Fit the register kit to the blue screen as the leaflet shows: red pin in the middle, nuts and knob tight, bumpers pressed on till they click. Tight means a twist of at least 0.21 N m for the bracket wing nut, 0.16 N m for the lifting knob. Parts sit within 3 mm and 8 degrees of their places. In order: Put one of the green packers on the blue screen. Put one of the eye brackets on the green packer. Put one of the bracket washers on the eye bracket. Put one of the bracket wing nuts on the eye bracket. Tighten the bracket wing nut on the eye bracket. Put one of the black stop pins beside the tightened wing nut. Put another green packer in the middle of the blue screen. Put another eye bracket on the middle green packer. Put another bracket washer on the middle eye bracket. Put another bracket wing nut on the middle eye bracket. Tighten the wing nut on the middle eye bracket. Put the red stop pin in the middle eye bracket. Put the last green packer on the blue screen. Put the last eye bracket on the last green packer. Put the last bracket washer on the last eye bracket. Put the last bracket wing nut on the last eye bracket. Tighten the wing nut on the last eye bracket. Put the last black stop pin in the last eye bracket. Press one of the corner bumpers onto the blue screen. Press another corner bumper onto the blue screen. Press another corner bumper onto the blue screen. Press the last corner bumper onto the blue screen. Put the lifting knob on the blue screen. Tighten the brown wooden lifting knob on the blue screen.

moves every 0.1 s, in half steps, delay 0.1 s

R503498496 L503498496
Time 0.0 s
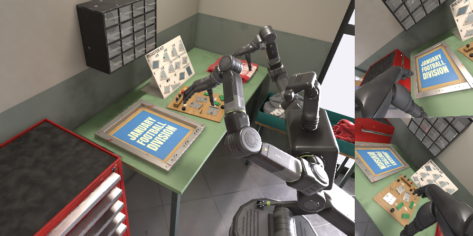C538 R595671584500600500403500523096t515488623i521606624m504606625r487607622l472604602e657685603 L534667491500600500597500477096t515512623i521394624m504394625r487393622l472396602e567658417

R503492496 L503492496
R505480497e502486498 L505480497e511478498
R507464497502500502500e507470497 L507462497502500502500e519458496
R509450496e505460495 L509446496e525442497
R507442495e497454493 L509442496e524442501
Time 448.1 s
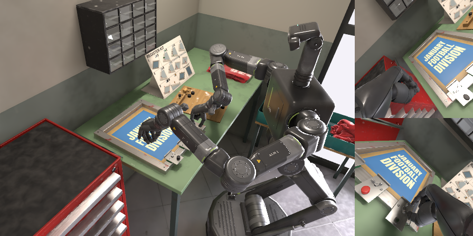C538 R538726524500600500406500535007t515531625i515562625m506543574r490540566l479539560e565657590 L485697458501600499572499431000t513452621i521455623m505449625r488449622l472412610e558665387

R500498492498438500500 L452606578502546502500
R500496492498438500500 L455604573500542502500
R502498492498438500500 L472598548500528502500
R502496492500442502500 L490590520
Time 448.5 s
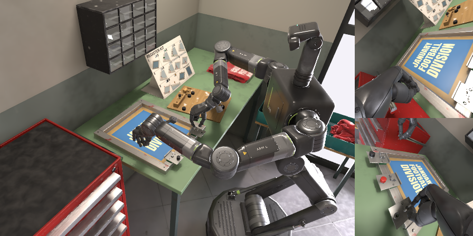C538 R538726522500600500400500494007t515531625i515562625m506543574r490540566l479539560e572655598 L476718472501600500549499413000t513452621i521455623m505449625r488449622l472412610e552674407

R501498494500464502500 L500574500
R501496496500484500500 L503562496
L500544498
L500536498
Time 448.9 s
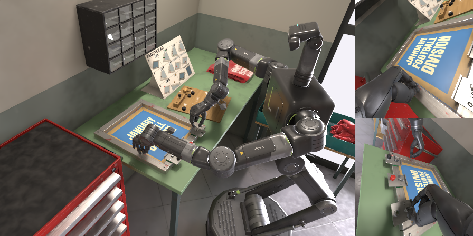C538 R538726521500600500404500472007t515531625i515562625m506543574r490540566l479539560e577654602 L476732473500600500546499411000t513452621i521455623m505449625r488449622l472412610e552680414

L502528500
R502498498 L504526499
L504528499
L505536497
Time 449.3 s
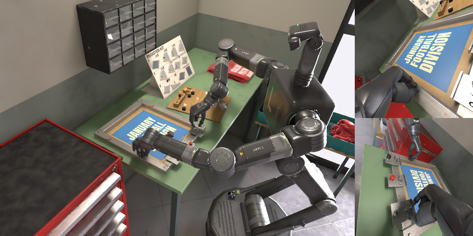C538 R538726522500600500404500473007t515531625i515562625m506543574r490540566l479539560e577654603 L475736474499600500546501411000t513452621i521455623m505450624r488449622l472412610e553683415

L505536497
hold
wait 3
R494500499
R492502498
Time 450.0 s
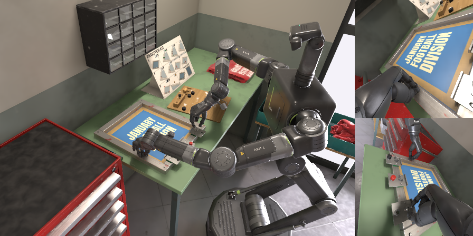C538 R539726521500600500404500473007t515531625i515562625m506543574r490540566l479539560e577654602 L475736474498600501547501412000t513452621i521455623m505451624r488449622l472412610e553683416

hold
hold
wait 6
R494506497500496500500
R493514497500492500500
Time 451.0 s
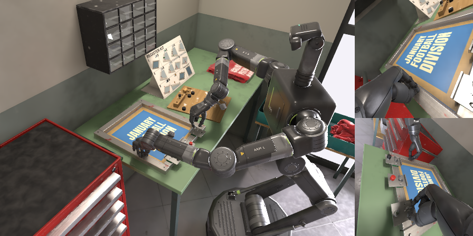C538 R538726521500600500404500473007t515531625i515562625m506543574r490540566l479539560e577654602 L475736474498600501547501412000t513452621i521455623m505451624r488449622l472412610e553683416

R494518497
R496518499e496502497
R496518497500506500500
R496518499500518500500
